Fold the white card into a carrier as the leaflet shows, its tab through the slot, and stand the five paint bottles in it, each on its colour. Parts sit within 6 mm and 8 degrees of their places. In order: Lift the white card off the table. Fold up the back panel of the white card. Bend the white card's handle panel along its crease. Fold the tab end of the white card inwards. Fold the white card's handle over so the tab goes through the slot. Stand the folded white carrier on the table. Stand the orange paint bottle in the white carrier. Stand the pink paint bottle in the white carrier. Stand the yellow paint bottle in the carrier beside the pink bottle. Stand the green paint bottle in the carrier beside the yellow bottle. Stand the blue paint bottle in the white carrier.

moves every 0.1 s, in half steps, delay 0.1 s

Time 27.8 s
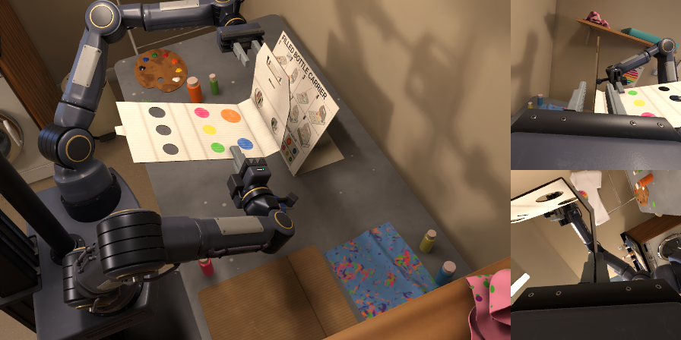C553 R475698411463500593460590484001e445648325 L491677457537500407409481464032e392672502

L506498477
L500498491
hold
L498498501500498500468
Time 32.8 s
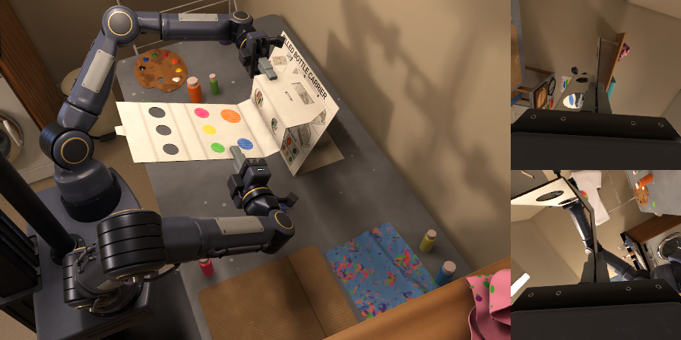C553 R475698411463500593460590484001e445648325 L500687456537500407506400502001e402673498

L497488499512500471539
L497492499507500483500
L497496499
hold
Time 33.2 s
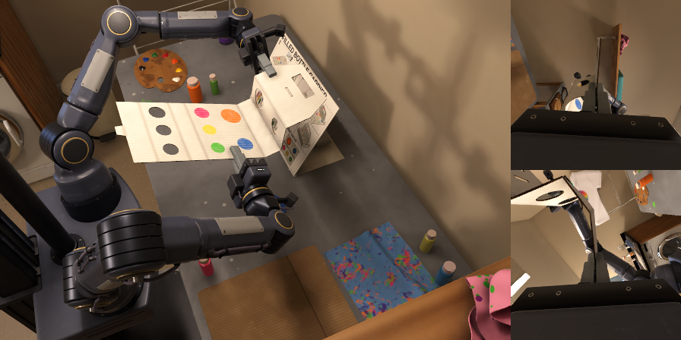C553 R475698411463500593460590484001e445648325 L500686456537500407487401495009e401673498

hold
hold
hold
hold
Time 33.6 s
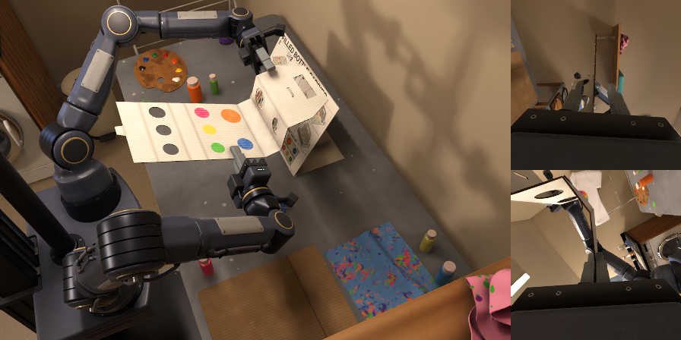C553 R475698411463500593460590484001e445648325 L500686456537500407487401495040e401673498

L490498519
L480498540
R499498498 L469498552499498503500
R503498496 L460496544498498505500
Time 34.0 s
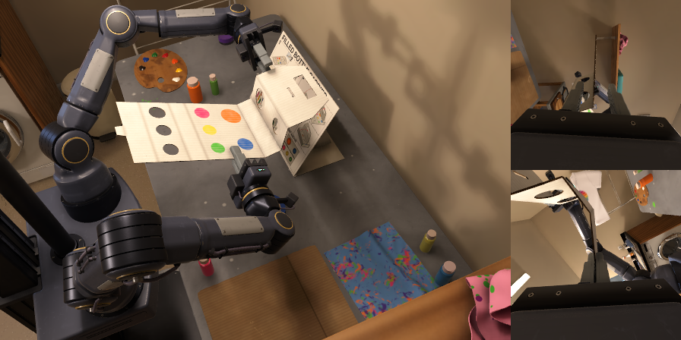C553 R475698411463500593460590484001e445648325 L497686463538500407488401495040e399674499

R506500495499502503500 L446490517498494513500
R508500494498504505500 L432484486496488518500
R513498491497504508500 L416476460495484525500
R519498488498506510500 L408472449495482530490
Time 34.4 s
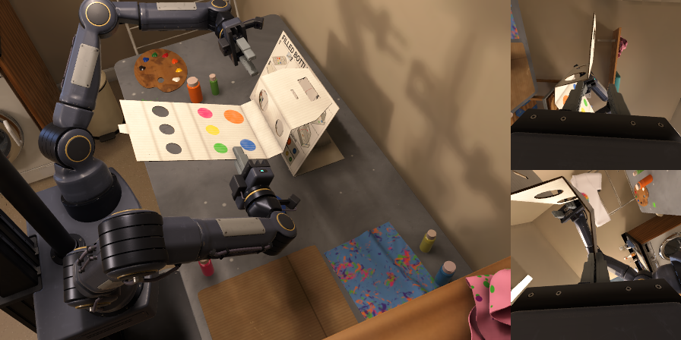C553 R477698410465500594457589484001e445648325 L484683462545502411501400498040e383662498

R527500486498508513500 L410466443496482536500
R530500484496510513500 L414462443495484539500
R535500481495512516500 L416450447495484543500
R537500481496512518500 L418440455495484546500
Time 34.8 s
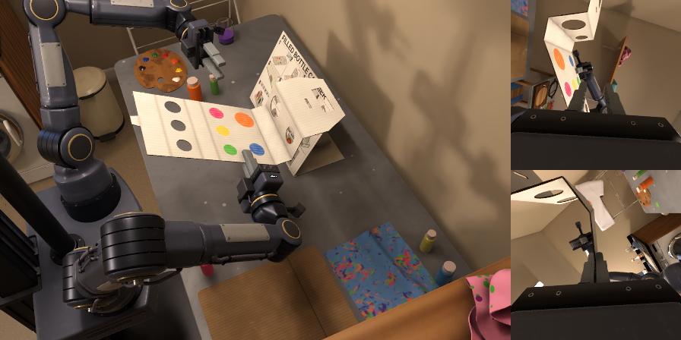C553 R484698407471499596447583485001e446649324 L465675451554514417529404503030e361644479

R540498481496512518500 L423430461496484545500
R538498482496512518500 L430424469498486544500
R535498484495510516500 L433418476500486543500
R529498487496508513500 L440422480502488538500
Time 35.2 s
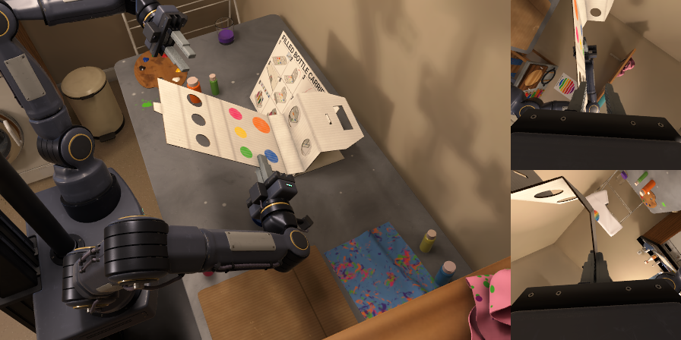C553 R492698403479499598436575487001e447650323 L450660445556530423557418509030e347636455

R524498490498508513500 L455434474502490530500
R519498490498506510500 L476452463500494522500
R516498492497506508500 L502468438498500514500
R512498494498504505500 L518480414498504510500
